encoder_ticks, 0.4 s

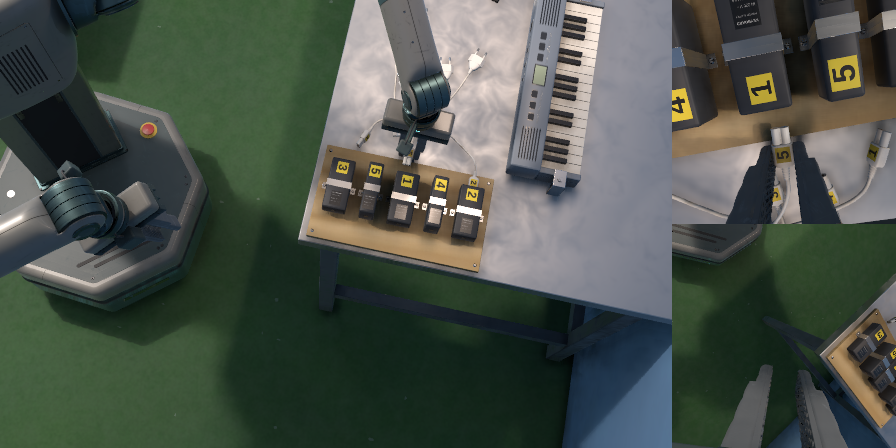R joints 109 11 -90 105 -71 68 -89, 487 141 1084, -1 36 -93, -3 93 36, 24. L joints -39 110 5 93 107 -54 143, 479 645 834, 1 -1 -100, -68 -74 0, 19. Torso joints 671. Camera 966 171 2430, -25 16 -95, 47 88 2
3290,2178,1019,3239,1235,2816,1037,24,1604,3297,2110,3108,3260,1431,3678,19,671

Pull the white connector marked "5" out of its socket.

3211,2155,1003,3282,1108,2642,1103,24,1876,3216,1939,3224,3204,1374,3537,0,671
